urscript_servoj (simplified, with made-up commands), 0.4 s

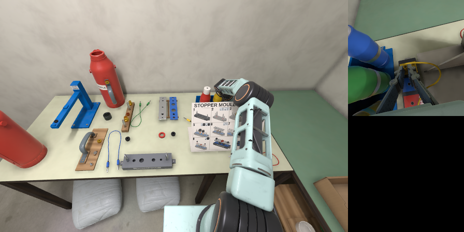R joints 23 77 26 52 108 -61 -72, 687 -297 78, 5 -58 -81, -100 -9 0, 13. Torso joints 426. Base. Head 0 47. Camera -2 136 782, 68 0 -73, 0 -100 0
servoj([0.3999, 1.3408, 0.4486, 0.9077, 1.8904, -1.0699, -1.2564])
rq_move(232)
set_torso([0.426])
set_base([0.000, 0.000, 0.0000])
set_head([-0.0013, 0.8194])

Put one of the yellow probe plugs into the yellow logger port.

servoj([0.3977, 1.3868, 0.4501, 0.8613, 1.8940, -1.0628, -1.2751])
rq_move(255)
set_base([0.000, 0.000, -0.0001])
